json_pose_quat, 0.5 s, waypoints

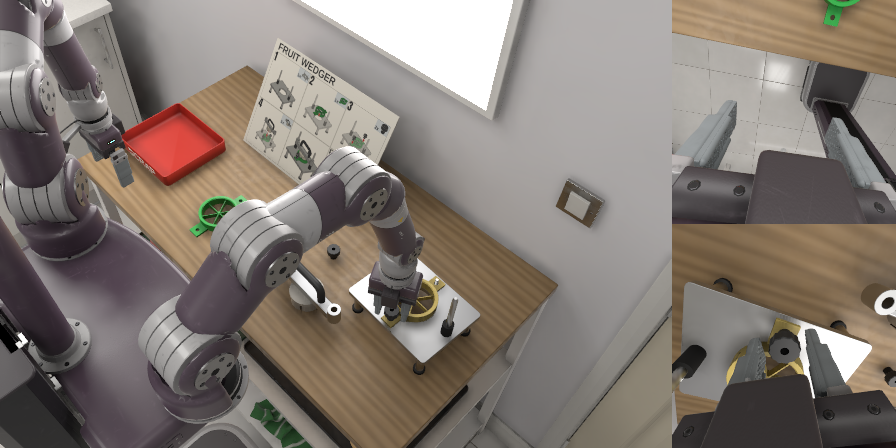R 473 -205 1017, 0 -1 -100, -45 89 -1, 44. L 239 399 1155, 0 1 -100, 0 -100 -1, 94. Base. Camera -82 -601 2129, 44 45 -78, 71 -70 0
{"right": {"position": [0.473, -0.205, 1.017], "rotation": [0.000, -0.231, 0.973, -0.003], "gripper": 0.044}, "left": {"position": [0.239, 0.399, 1.155], "rotation": [0.004, -1.000, 0.001, -0.002], "gripper": 0.094}, "base": [0.000, 0.000, 0.000]}

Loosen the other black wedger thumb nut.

{"right": {"position": [0.473, -0.205, 1.016], "rotation": [-0.001, -0.233, 0.973, -0.003], "gripper": 0.000}}
